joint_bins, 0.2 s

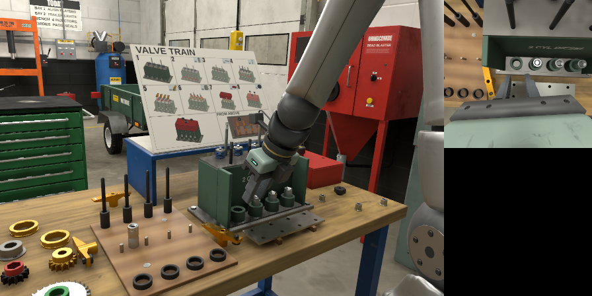R joints 21 11 7 136 40 12 -60, 459 -74 84, 42 5 -90, 12 -99 0, 29. Torso joints 459. Base. Camera -55 367 366, 80 -54 -26, -55 -83 4

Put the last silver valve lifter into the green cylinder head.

88 113 109 144 98 120 186 75 128 128 128 128
